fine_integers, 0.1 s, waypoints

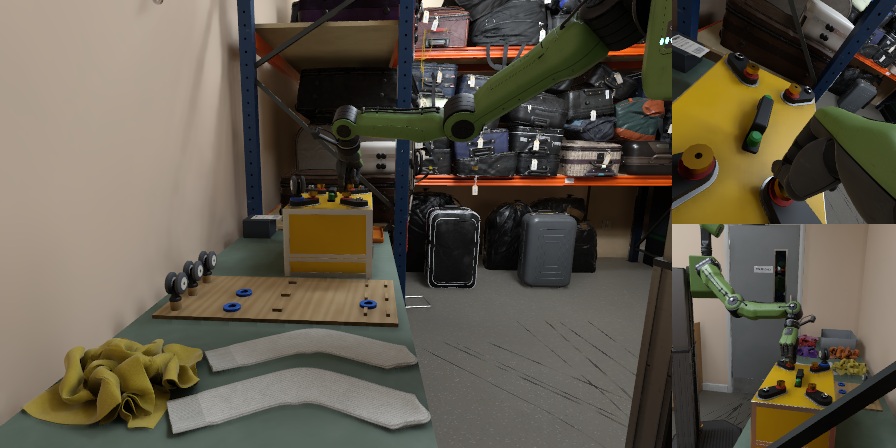R 439 -676 236, 8 -5 -99, -55 -84 0, 0, tips 25 53 117, 17 54 123, 6 45 63, -10 43 56. Base. Camera 818 463 391, -29 -93 -20, -95 30 0
43879,-67620,23608,29796,-8907,1505,0,2473,5310,11686,1657,5439,12311,623,4463,6272,-999,4329,5560,0,0,0

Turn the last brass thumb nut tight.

43832,-67356,23770,29786,-8934,1392,0,1973,6410,10986,2157,2739,10911,623,4562,5972,-998,4429,5360,7,0,-10
